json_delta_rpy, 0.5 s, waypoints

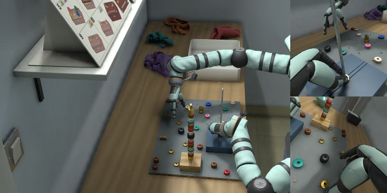R 685 -109 82, -24 10 -97, 36 93 1, 60, tips 13 -10 103, 13 88 104, 5 36 63. L 504 7 62, -16 -56 -82, -96 28 0, 0, tips 14 -32 104, 14 -44 105, 5 -38 55. Base. Camera 516 1463 1176, 17 -83 -54, -98 -16 -5

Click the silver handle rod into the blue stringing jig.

{"right": {"position": {"x": 1.5, "y": -1.4, "z": -25.4}, "rotation": {"roll": -0.2, "pitch": 0.2, "yaw": -0.2}, "grip": 0.35, "thumb": {"thumb_x": 0.3, "thumb_y": 21.4, "thumb_z": -12.6}, "index": {"index_x": 0.0, "index_y": -22.0, "index_z": -12.6}, "middle": {"middle_x": 0.2, "middle_y": -0.2, "middle_z": -0.1}}, "left": {"position": {"x": 7.8, "y": 32.2, "z": 5.0}, "rotation": {"roll": 0.4, "pitch": 0.1, "yaw": -0.2}, "grip": 0.02, "thumb": {"thumb_x": 0.1, "thumb_y": 4.3, "thumb_z": 0.2}, "index": {"index_x": -0.4, "index_y": -5.7, "index_z": 0.3}, "middle": {"middle_x": 0.0, "middle_y": 0.2, "middle_z": 0.3}}}
